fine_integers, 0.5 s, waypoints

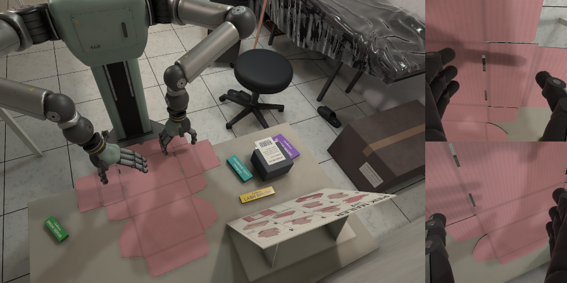R 569 -84 94, 17 30 -94, 9 94 32, 126, tips 0 -74 146, 23 74 147, 0 74 147, -23 74 147. L 496 136 54, 8 -4 -100, 5 100 -4, 99, tips 0 60 146, 23 -56 147, 0 -56 147, -23 -56 147. Base. Camera 1057 -25 898, -51 28 -81, 39 92 7
56910,-8371,9391,1800,29402,4715,12610,0,-7436,14585,2303,7367,14672,0,7367,14672,-2303,7367,14672,49551,13630,5385,801,30541,-599,9858,0,6027,14556,2303,-5601,14691,0,-5601,14691,-2303,-5601,14691,0,0,0

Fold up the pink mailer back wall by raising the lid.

67519,-12784,12700,2871,28334,10276,12610,0,-7573,14525,2303,7360,14675,0,7360,14675,-2303,7360,14675,44388,10510,5987,-213,28917,1417,7052,0,4650,14563,2303,-4204,14688,0,-4204,14688,-2303,-4204,14688,4,-19,-5
